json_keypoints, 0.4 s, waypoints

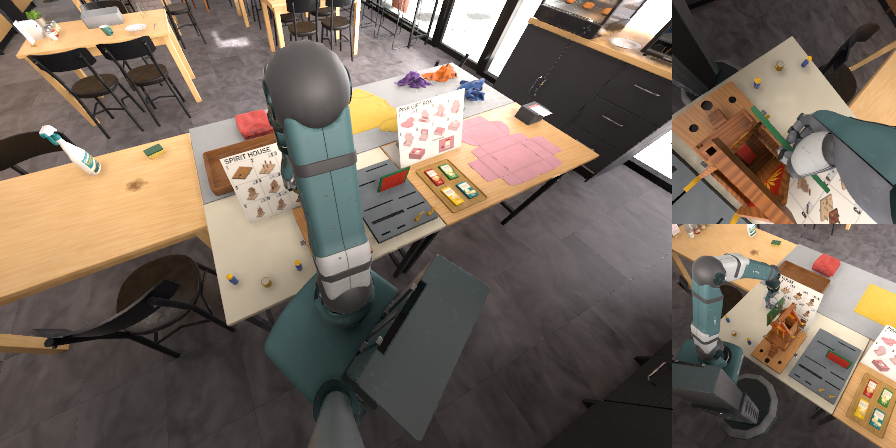R 411 -243 283, -20 -57 -80, 28 75 -60, 0, tips 19 59 115, 23 73 97, 5 75 102. Base. Head -51 58. Camera -16 119 864, 34 -41 -85, -77 -63 0
{"arm": {"points": [434.8, -174.5, 379.0, 407.8, -250.2, 289.3, 413.4, -235.2, 277.2], "thumb": [19.2, 59.1, 114.7], "index": [22.7, 72.6, 97.1], "middle": [4.8, 74.6, 102.1]}, "base": [0.0, 0.0, 0.000], "head": [-0.886, 1.012]}

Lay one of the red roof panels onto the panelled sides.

{"arm": {"points": [432.4, -181.3, 378.9, 404.1, -256.5, 289.2, 410.0, -241.7, 277.2], "thumb": [20.3, 66.4, 109.7], "index": [22.7, 71.8, 97.7], "middle": [4.9, 74.0, 102.6]}, "head": [-0.885, 1.012]}
